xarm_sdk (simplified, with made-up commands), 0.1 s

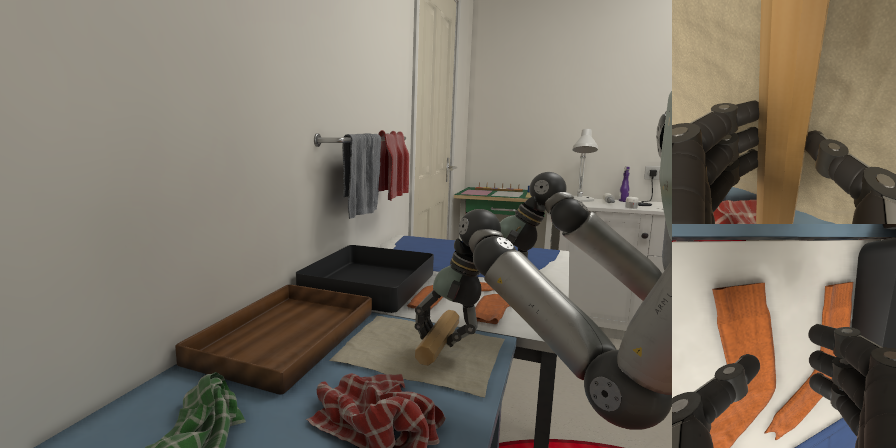R 430 -293 118, 47 1 -88, 88 0 47, 40, tips 0 -29 144, 23 28 146, 0 28 146, -23 28 146. L 490 -31 46, 29 1 -96, -96 1 -29, 32, tips 0 25 144, 23 -25 146, 0 -25 146, -23 -25 146. Camera 283 869 448, 43 -88 -19, -90 -44 0
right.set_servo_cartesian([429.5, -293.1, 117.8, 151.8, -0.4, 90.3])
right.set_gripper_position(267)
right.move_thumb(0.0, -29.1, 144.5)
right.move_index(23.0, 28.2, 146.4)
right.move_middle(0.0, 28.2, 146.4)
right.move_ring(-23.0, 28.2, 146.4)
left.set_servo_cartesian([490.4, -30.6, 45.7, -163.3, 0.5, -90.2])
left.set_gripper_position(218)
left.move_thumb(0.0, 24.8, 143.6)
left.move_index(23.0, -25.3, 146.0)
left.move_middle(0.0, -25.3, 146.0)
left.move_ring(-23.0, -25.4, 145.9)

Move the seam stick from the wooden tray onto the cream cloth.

right.set_servo_cartesian([429.4, -293.1, 117.8, 151.8, -0.4, 90.3])
right.set_gripper_position(271)
right.move_thumb(0.0, -29.5, 144.6)
left.set_servo_cartesian([490.4, -30.2, 44.3, -163.3, 0.5, -90.2])
left.set_gripper_position(119)
left.move_thumb(0.0, -0.4, 133.4)
left.move_index(23.0, -10.2, 141.4)
left.move_middle(0.0, -10.1, 141.4)
left.move_ring(-23.0, -11.3, 142.0)
